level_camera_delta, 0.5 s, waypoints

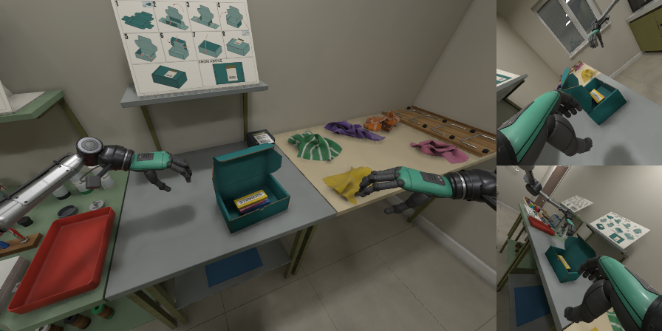R 337 373 305, -45 88 19, -81 -48 32, 70, tips 15 4 124, 21 89 125, 4 89 125, -13 90 122, -27 92 108. L -221 397 397, 36 93 11, -89 37 -26, 56, tips 14 -11 125, 21 -82 126, 4 -82 126, -12 -82 122, -28 -84 109. Base. Head 4 38. Camera 560, 0 64 77, 100 0 0

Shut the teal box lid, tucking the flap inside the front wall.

R500500501500500500501t500499500i500500500m500500500r500500500l500500500 L500499500499499501501t500500500i500500500r500500500l500500500 B520447573 E502499
